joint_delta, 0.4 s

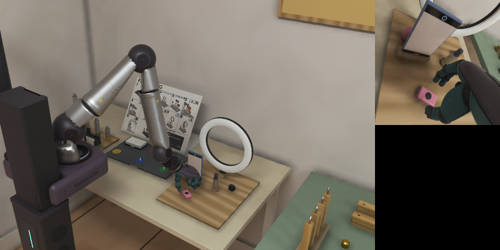R joints 31 51 -18 122 -37 -35 28, 383 -281 798, 0 0 -100, 88 -47 0, 48, tips 15 15 125, 24 78 126, 6 78 125, -10 40 67, -21 39 59. Torso joints 704. Base. Camera -679 -1016 1781, 72 50 -47, 58 -81 2

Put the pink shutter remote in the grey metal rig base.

R494547500483532474484501t500500500i500500500m500500500r500500500l500500499 B500500500
